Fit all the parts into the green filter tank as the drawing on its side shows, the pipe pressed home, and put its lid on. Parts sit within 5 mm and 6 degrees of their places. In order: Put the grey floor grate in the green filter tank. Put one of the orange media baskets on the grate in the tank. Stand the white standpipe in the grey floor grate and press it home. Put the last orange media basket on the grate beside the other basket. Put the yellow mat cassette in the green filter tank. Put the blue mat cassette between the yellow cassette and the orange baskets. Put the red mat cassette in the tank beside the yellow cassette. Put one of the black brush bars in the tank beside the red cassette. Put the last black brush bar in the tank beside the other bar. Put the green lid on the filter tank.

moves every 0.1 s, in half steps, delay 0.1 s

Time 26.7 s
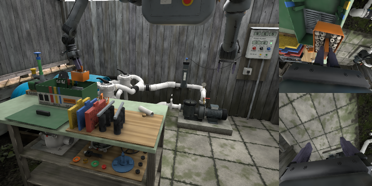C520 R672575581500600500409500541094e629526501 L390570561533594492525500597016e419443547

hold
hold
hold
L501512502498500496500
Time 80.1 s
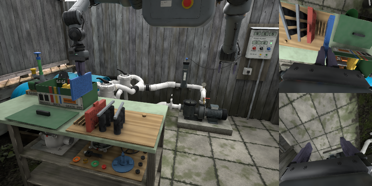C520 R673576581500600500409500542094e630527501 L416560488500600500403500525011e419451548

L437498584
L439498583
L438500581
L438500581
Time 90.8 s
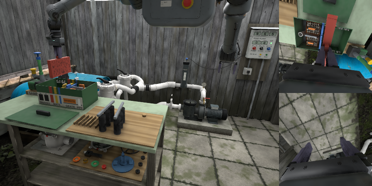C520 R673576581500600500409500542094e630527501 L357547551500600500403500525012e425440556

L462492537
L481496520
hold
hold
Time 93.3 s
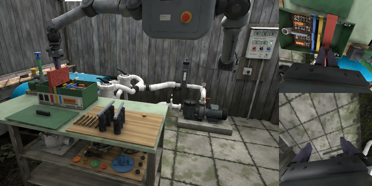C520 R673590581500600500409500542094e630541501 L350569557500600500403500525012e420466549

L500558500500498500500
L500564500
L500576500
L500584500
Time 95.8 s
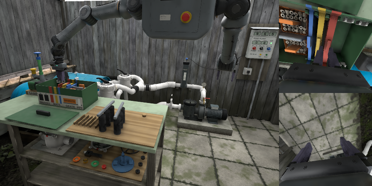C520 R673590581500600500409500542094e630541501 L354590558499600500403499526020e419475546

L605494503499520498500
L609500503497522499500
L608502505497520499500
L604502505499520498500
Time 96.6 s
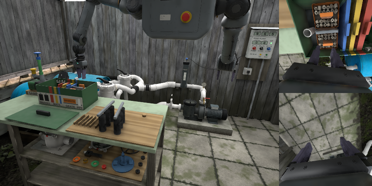C520 R673590581500600500409500542094e630541501 L393587560500600500413500550037e426447554

hold
hold
B500499501
B500494504
B499485509
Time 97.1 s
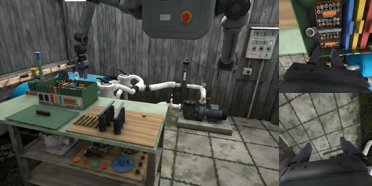C520 R673590581500600500409500542094e630541501 L395587560500600500414500551037e426447554

B499475515
B499466520
B499458526
B499450530
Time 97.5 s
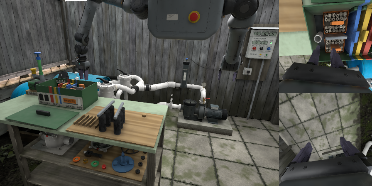C520 R677590581500600500408500538094e638541500 L400586549500600500412500547037e432447545

B500444534
B500439537
B500436539
B499434541
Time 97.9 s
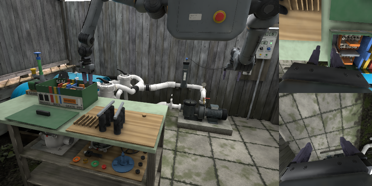C520 R688590584500600500404500528094e657541499 L416587523500600500407500538037e448447523

B499433542
B500432541
B500434540
B500437538
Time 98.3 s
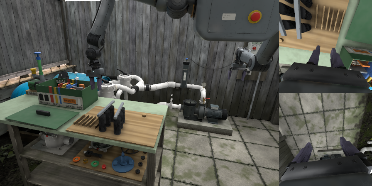C520 R701590589500600500401500516094e681541501 L438587494500600500403500526037e470447497

B500442536
B499447533
B499454528
B499461524
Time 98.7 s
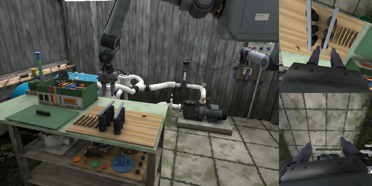C520 R711590595500600500400500505094e701541505 L461587471500600500401500515037e492447478

B499470519
B498479513
B497489507
hold
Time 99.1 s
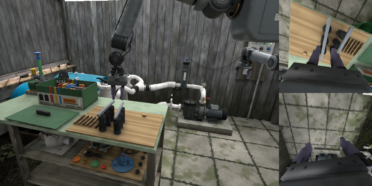C520 R717590598500600500400500499094e712541507 L475587459500600500400500509037e505447468

hold
hold
hold
hold
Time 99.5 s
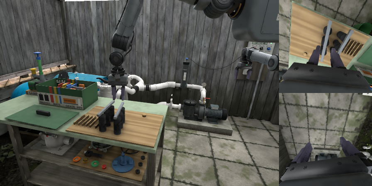C520 R717590598500600500400500499094e713541507 L475587458500600500400500508037e506447467

hold
L500518504
L502536508500502500500
L502542508
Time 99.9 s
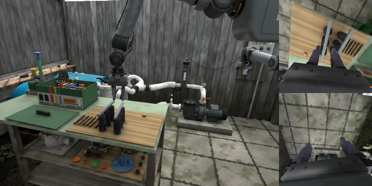C520 R717590598500600500400500499094e713541507 L475588459500600500400500508037e505448467

L500538509
L500524504
hold
hold
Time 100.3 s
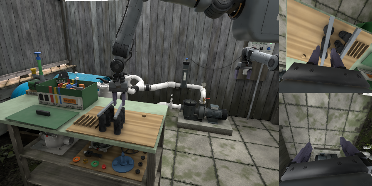C520 R717590598500600500400500499094e713541507 L475596460501600500400501509037e504455465

hold
L500518500
L500538500500502500472
L500546500
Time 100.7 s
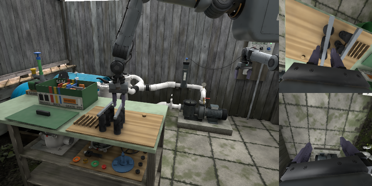C520 R717590598500600500400500499094e713541507 L475599460500600500400500510037e504456465

L500540500
L500524500
L500508500
hold
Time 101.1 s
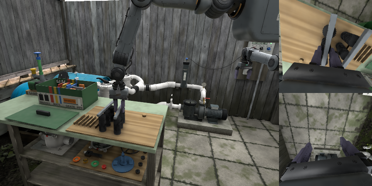C520 R717590598500600500400500499094e713541507 L475606460500600500401500510021e503464463

hold
hold
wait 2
L500480500
L500458500
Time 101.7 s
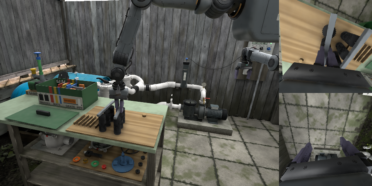C520 R717590598500600500400500499094e713541507 L475605460500600500401500510014e503464463

L497434499
L498416501
L498404501
L495400502
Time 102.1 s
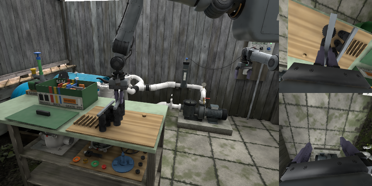C520 R717590598500600500400500499094e713541507 L475590460500600500401500510014e504452466

L489400505
L480402509
L472404515e532436518
L464408517500498500500
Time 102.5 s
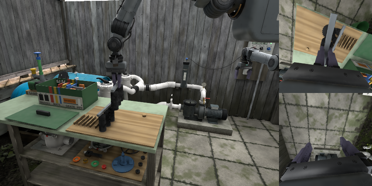C520 R717590598500600500400500499094e713541507 L472568462500600500400500510014e511434469

L455414521
L447418524500498500500
L443420528500496500500
L439424530
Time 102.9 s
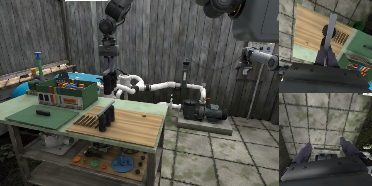C520 R717590598500600500400500499094e713541507 L462549466500600500400500508014e517423471

L438426528500498500500
L438424528500496500500
L438424528
L439426530499498503500
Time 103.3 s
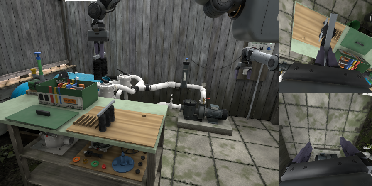C520 R717590598500600500400500499094e713541507 L448532473501600500400501506014e519421471

L439426530499498503500
L438426528500496500500
L440428527
L444434526501498502500
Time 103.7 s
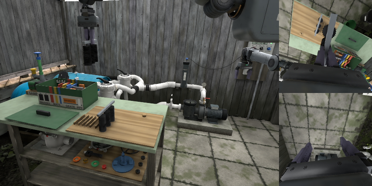C520 R717590598500600500400500499094e713541507 L435515479500600499400500503014e517423471

L456448520501498502500
L471464513
L485482507
L495494502
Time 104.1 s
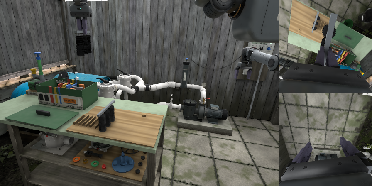C520 R717590598500600500400500499094e713541507 L426505483500600499400500502014e514428471

hold
hold
B500503499
B501509497
B503518495
